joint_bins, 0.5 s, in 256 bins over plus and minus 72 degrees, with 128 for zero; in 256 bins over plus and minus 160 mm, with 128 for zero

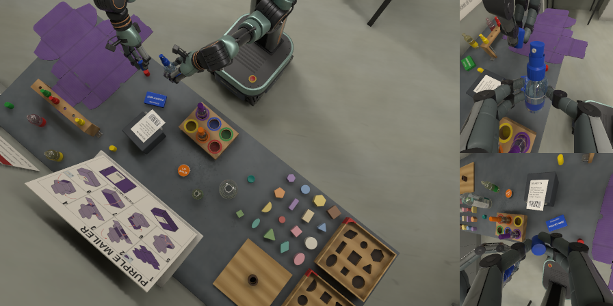R joints 45 -14 72 13 -99 98, 662 -33 255, 23 42 -88, 13 -91 -40, 9, tips 0 -14 144, 12 11 146, -12 15 146. L joints 26 -8 94 30 -95 26, 600 46 226, 31 -62 -73, -94 -30 -15, 29, tips 0 22 144, 12 -25 147, -12 -24 146. Torso joints 843. Base. Camera 850 504 1303, -13 -10 -99, -63 77 0

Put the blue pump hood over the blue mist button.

146 129 100 134 123 129 1 128 128 128 128 128 128 128 128 128 133 132 103 133 145 116 29 128 128 128 128 128 128 128 128 128 128 128 128 128
